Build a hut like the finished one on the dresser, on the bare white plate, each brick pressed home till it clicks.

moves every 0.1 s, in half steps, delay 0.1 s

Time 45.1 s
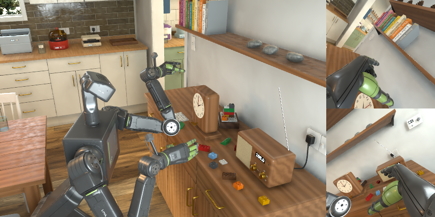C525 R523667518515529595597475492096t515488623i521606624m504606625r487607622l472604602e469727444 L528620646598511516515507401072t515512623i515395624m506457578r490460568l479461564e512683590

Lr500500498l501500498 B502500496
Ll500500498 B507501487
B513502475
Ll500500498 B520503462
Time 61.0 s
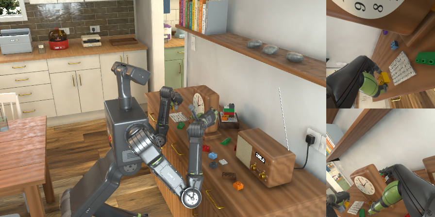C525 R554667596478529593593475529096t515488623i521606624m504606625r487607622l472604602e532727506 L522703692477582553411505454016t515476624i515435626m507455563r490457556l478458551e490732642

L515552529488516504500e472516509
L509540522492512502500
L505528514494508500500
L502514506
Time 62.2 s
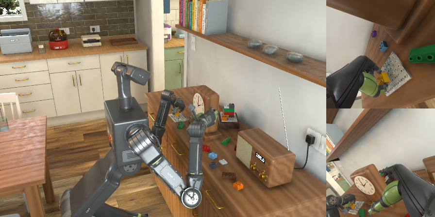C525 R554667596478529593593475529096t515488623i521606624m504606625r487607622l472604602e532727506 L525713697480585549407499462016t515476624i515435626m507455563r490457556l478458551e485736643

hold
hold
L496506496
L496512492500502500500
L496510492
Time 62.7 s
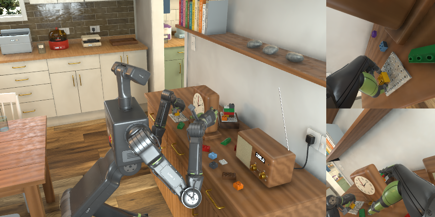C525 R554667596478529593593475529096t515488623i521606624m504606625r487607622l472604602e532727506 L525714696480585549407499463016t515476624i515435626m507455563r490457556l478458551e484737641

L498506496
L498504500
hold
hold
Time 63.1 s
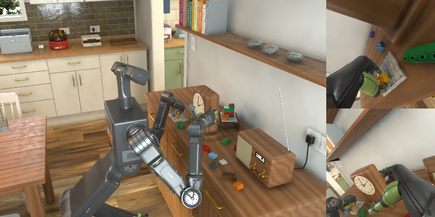C525 R554667596478529593592475529096t515488623i521606624m504606625r487607622l472604602e532727506 L525716695480585549407499463016t515476624i515435626m507455563r490457556l478458551e483737641

hold
hold
L498500500e488504510
L498502500e483506517
L498502500e485506515
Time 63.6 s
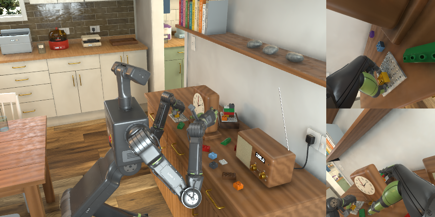C525 R554667596478529593593475529096t515488623i521606624m504606625r487607622l472604602e531726506 L525716696480585549407499463016t515476624i515435626m507455563r490457556l478458551e481738643

L498502498500500498500e490504506
L498502500
L498502500
hold
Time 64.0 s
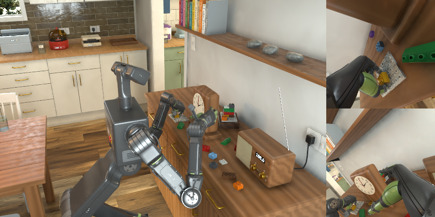C525 R553667596478529593592475529096t515488623i521606624m504606625r487607622l472604602e531727506 L525717695481585549407500463016t515476624i515435626m507455563r490457556l478458551e479738643

hold
L498498500t501488497i501511497
Lt500496499i500504499
L498496500t500501500i500499500
L498492500t500503500i500497500
L498480500t500505500i500495500
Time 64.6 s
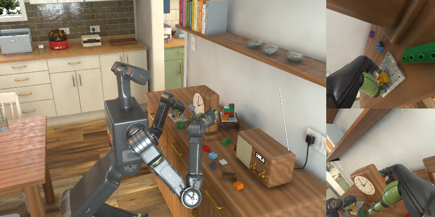C525 R554667596478529593593475529096t515488623i521606624m504606625r487607622l472604602e531727506 L525717695481585549407500463019t515478624i515433626m507455563r490457556l478458551e480738644

L496470498t500508500i500490500m500501505r500502503l501502502
L484472493t500504500i500492500m500501506r500501503l500501503
L469480487t500501500m500500506r500502507l501502505
L465492487t500498500i500499500m500500506r500500504l500501503e498504490
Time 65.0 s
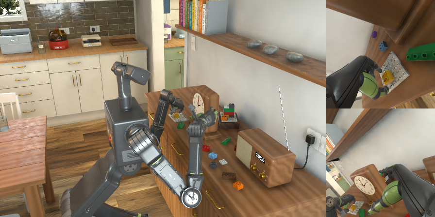C525 R554667596478529593593475529096t515488623i521606624m504606625r487607622l472604602e531727506 L522712694481585549407500463029t515484624i515424626m507456568r490459560l478460554e482736646

L468502489m500500505r500501503l500500502e497508478
L482512491500498502500i500501500m500501504r500500502l500500502e493508480
L494516496500498504500r500500502e489508486
L498518500498498504500r500500502e488508490
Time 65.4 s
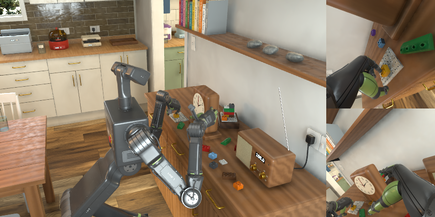C525 R553667596478529593592475529096t515488623i521606624m504606625r487607622l472604602e532727506 L517713692480585549407500462026t515482624i514424626m507457574r490459563l478460557e481738642

L496522500r500500502l501500502
L496526502496498504500
L494530504i502501500
Lr500501501
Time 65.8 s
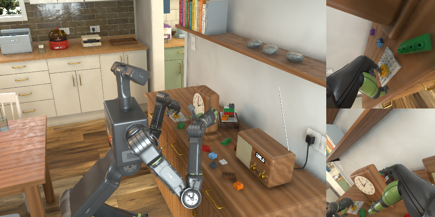C525 R553667595478528593592475529096t515488623i521606624m504606625r487607622l472604602e531727506 L517715692480584550408501461027t515482624i513423625m507457574r490459565l479460559e479739641

L498526506494500506500
L502498506494502504500i503503501l500501500
L506470506496502504500i503503501e546474510
L506466506498502502500e544474502
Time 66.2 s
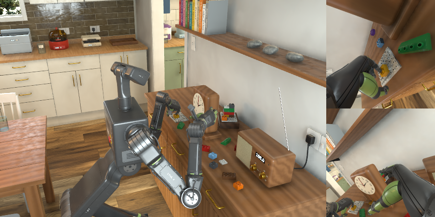C525 R553667596478529593592475529096t515488623i521606624m504606625r487607622l472604602e532727507 L518712693480585549407500462026t515482624i516425626m507457574r490460566l478461559e483737641

L502482498i499500500e520486501
Le504498500
hold
hold
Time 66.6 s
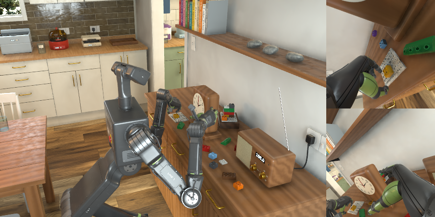C525 R553667596478529593592475529096t515488623i521606624m504606625r487607622l472604602e531727506 L518710693480585549407500463026t515482624i515425626m507457574r490460566l478461559e485736641

Ri499500500m500493500r500499500
Ri497500500m500467494r500480501l501492504
Ri495500500m501444473r501448487l503463506
Ri495500500m502448456r502437457l507439486
Rm501471460r502456447l507445457
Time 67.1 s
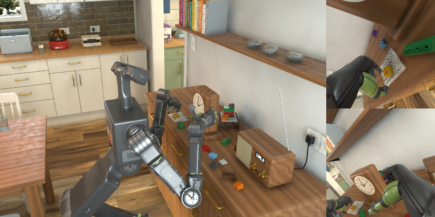C525 R554667596478529593593475529080t515488623i517605624m505561611r488570617l473581609e531727506 L518710693480585549407500463026t515482624i515425626m507457574r490460566l478461559e485736641

Rm501491478r502484459l505472452
Rm501498493r501498486l501496471
Rm501499494r500500498l500501491
Rt500501501i500498501m500500495r500501497l500500497
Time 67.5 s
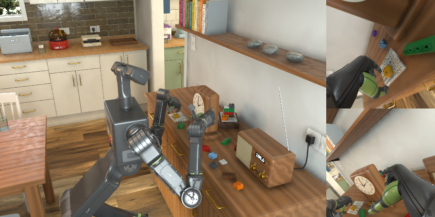C525 R554667596478529593593475529072t515488623i515605624m506544579r490539569l479539562e531727506 L518710693480585549407500463026t515482624i515425626m507457574r490460566l478461559e485736641

R496496498504496504500t500512502i500483502r500501496 L498488506502500498500
R492492498512492510500l500500499 L501474516506498498500
R494492494521488517500t500514501i500487500 L502468538512498496500
R501496484531484523500t500508500i500492499 L501474562518498495500
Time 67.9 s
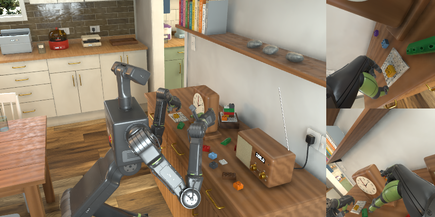C525 R552666595473522594592478531055t515497625i515589626m506544574r490540566l479539559e529729507 L519707695481584551407502462026t515482624i515425626m507457574r490460566l478461559e487734645

R511502474537482529500i500496500 L493476580522500497500
R519506463541480534500t500503498i500496500e434544505 L484470591524502499500
R524508455546482538500t500498499i500497500e431544517 L476456589520504503500
R528510451546482538500t500510500i501486499m500500498r500500499l500500499e435538523 L469442581514504507500
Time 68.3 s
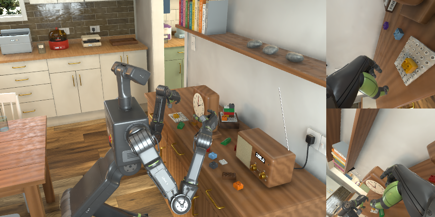C525 R555666589459487590591490540044t515505624i515584625m506544574r490540566l479539560e515738507 L517701714482575564407509463026t515482624i515425626m507457574r490460566l478461559e484732656

R528510449544482540500t500505500i499500500m501500500r500499500l500501500e443530526 L469430571510504510500
R526508447542484540500t500514500i500491500m500500499r500500499l500500499e449526530 L477422565506504510500
R522506447540484540500t500501500i500507500m500500501r500500501l500500501e455520524 L490414560502500508500
R520504449540484542500t500499500i500505500e458514502 L506410556500494504500
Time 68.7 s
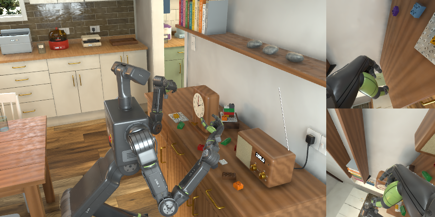C525 R562667577460446574587502549031t515514624i515576625m506544574r490540566l479539559e503744513 L512685730478569569406504466026t515482624i515425626m507457574r490460566l478461559e487718673

R518502449540486544500e458510492 L524408547498490500500
R514502451538488546500e457508482 L538406539496490496500
R510500456538490546500e455508488 L539406526492490494500
R508498458538492546500e455506486 L535408515488492494500
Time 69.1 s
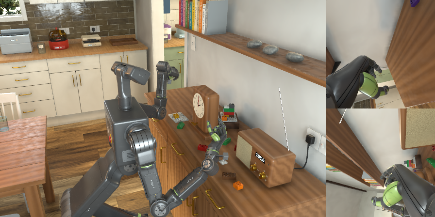C525 R566667565477416550579515560038t515511624i515583625m506544574r490540567l478539560e494746510 L517665741474572565409503460026t515482624i515425626m507457574r490460566l478461559e496696682

R508498462540494546500e459504484 L524416501486496497500
R511500466540494546500e464502491 L512430490486498499500
R515502467540496544500 L506454488490500498500
R517502467540498544500 L502480494
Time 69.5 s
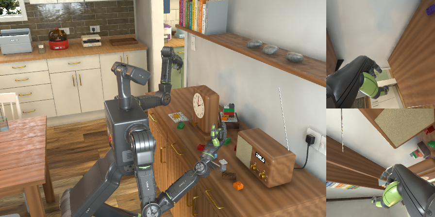C525 R570666556508403522569521569038t515511624i515583625m506544574r490540567l478539560e486746508 L522649740473578556410500456026t515482624i515425626m507457574r490460566l478461559e501677683

R521504471542498544500 L500496498
R523506471544500542500
R527510471546502540500
R531512469546502538500
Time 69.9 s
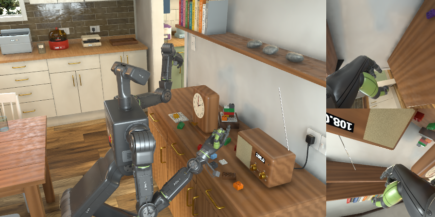C525 R576668549540409491562519576038t515511624i515583625m506544574r490540567l478539560e483747509 L522648740473579555410500456026t515482624i515425626m507457574r490460566l478461559e501677683

R533512467548502538500
R535516467548504538500
R533518467548504536500e525502531
R533520465549504534500e535498519
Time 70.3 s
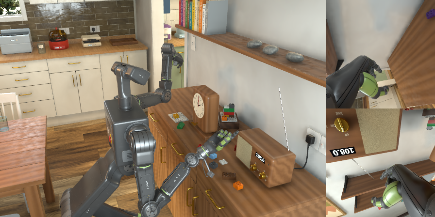C525 R585673541562433460559508580038t515511624i515583625m506544574r490540567l478539560e488747514 L522648740473579555410500456026t515482624i515425626m507457574r490460566l478461559e501677683

R531524463551504534500e544494500
R529528463549506534500e550490488
R525530463549506534500e550488494
R520530461551508534500e550488498
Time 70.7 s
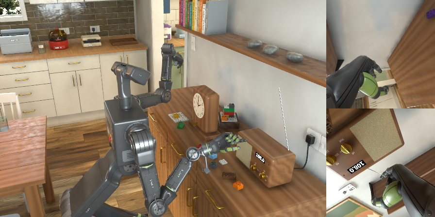C525 R592680532573470439562493578038t515511624i515583625m506544574r490540567l478539560e498745514 L522648740473579555410500456026t515482624i515425626m507457574r490460566l478461559e501677683

R515530463549508534500e548488508
R511530466548506536500e548486506
R507530470548506538500e549484516
R503530472548506538500e549484524
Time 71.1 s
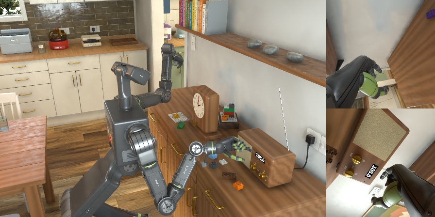C525 R595689524572514432570482570038t515511624i515583625m506544574r490540567l478539560e508742515 L522648740473579555410500456026t515482624i515425626m507457574r490460566l478461559e501677683

R497532476546506540500e554478510
R493530480544504542500e559474512
R489528482540504544500
R485528485536504545500
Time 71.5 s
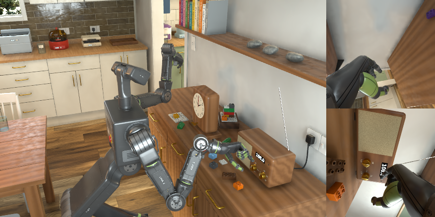C525 R594697520559556442578482561038t515511624i515583625m506544574r490540567l478539560e520737519 L522648740473579555410500456026t515482624i515425626m507457574r490460566l478461559e501677683

R481528487528506541500e540474510
R480530489522506537500e527478487
R479530487513506529500e513488485
R481530485507508522500
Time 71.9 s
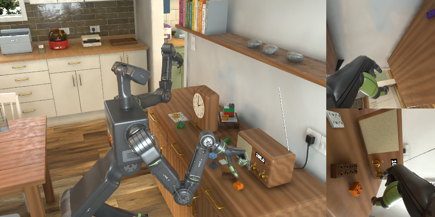C525 R590705519536581454583494555038t515511624i515583625m506544574r490540567l478539560e526733519 L522648740473579555410500456026t515482624i515425626m507457574r490460566l478461559e501677683

R486522491505506514500
R494508496
hold
hold
